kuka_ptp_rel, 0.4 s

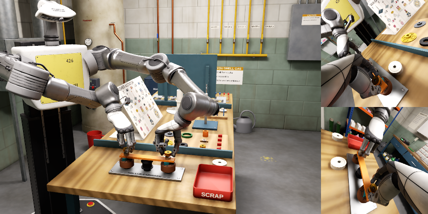R joints 88 26 -98 123 47 -91 132, 524 55 877, -1 1 -100, 99 -17 -1, 27, tips 15 29 134, 25 72 135, 7 72 135, -11 43 71. L joints 86 28 -112 34 -36 100 30, 668 147 875, 0 -2 -100, 96 27 0, 28, tips 15 -29 134, 26 -73 135, 7 -73 135, -11 -43 71. Torso joints 683. Base. Camera 1366 -557 1324, -70 67 -26, 69 72 -1

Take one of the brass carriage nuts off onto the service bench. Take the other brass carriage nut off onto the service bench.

R: PTP_REL {A1 0.86, A2 -1.02, A3 0.89, A4 -0.95, A5 3.45, A6 -2.01, A7 3.36}
R: GRIP(20.5)
R: SET_thumb({thumb_x -0.4, thumb_y 0.1, thumb_z -0.7})
R: SET_index({index_x 0.1, index_y -1.5, index_z 0.1})
R: SET_middle({middle_x 0.0, middle_y -1.5, middle_z 0.3})
L: PTP_REL {A1 0.56, A2 -1.07, A3 -0.83, A4 -1.41, A5 -1.07, A6 2.09, A7 -4.00}
L: GRIP(21.7)
L: SET_thumb({thumb_x -0.2, thumb_y 1.2, thumb_z 0.0})
L: SET_index({index_x -1.0, index_y 0.5, index_z 0.1})
L: SET_middle({middle_x -1.0, middle_y 1.8, middle_z 0.1})
SET_torso({t1 -3.6})
